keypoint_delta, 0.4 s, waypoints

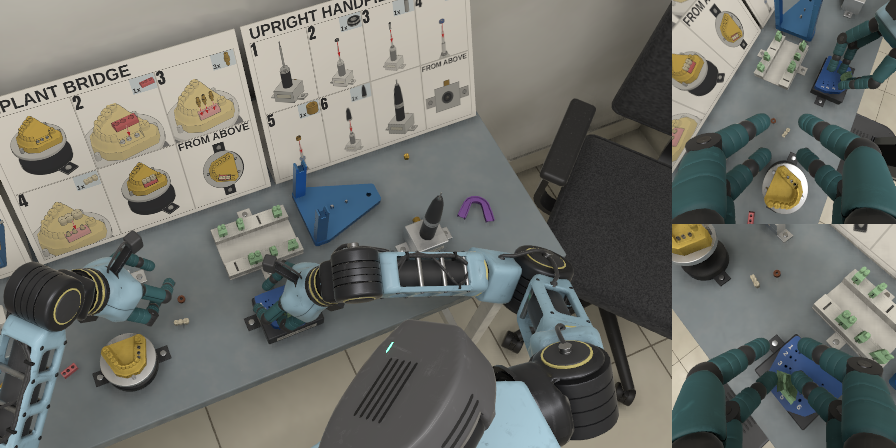R -30 1144 464, -52 84 16, 29 0 96, 24, tips 19 -20 131, 19 20 131, -19 14 133, -19 -14 133. L -205 1037 442, 38 82 43, 75 0 -66, 24, tips 19 20 131, 19 -20 131, -19 -20 131, -19 20 131. Base. Camera 2032, 5 88 47, 100 -6 0

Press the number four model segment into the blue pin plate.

R500508500502500506500500497t500499500i500500500m500495498r500505498 L500500500503500497497500503t500500500i500500500m500500500r500500500 B500500500
